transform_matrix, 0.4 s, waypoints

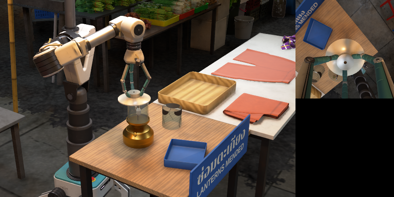R 487 -266 305, 0 0 -100, -99 -15 0, 47, tips 0 -28 199, 26 16 199, -26 16 199. Base. Camera 1296 -1847 1092, -39 82 -42, 90 43 0
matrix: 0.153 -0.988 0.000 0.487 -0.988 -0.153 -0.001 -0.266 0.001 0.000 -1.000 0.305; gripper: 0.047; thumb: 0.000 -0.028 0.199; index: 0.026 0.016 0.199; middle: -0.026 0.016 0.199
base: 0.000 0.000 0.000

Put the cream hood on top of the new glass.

matrix: 0.153 -0.988 -0.005 0.455 -0.988 -0.153 0.000 -0.177 -0.001 0.004 -1.000 0.330; gripper: 0.032; thumb: 0.000 -0.009 0.194; index: 0.003 0.001 0.192; middle: -0.001 0.000 0.191
